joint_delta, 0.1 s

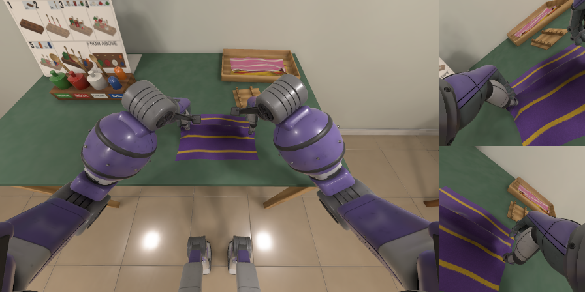R joints 53 22 -33 125 12 -105 42, 473 -105 56, -3 0 -100, 100 -5 -3, 42, tips 14 19 125, 21 76 126, 4 76 125, -13 76 121. L joints 52 27 -34 128 14 -100 41, 469 108 59, 2 0 -100, -100 4 -2, 0, tips 16 -40 125, 19 -53 126, 5 -49 126, -13 -47 122. Torso joints 408. Base. Head 0 60. Camera 161 0 451, 50 0 -87, 0 -100 0

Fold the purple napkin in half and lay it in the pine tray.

R523488508467523486489501t500500500i500500500m500500500r500500500 L500500500500500500500501t503468484i501520491m500511494r500499500 B500500500
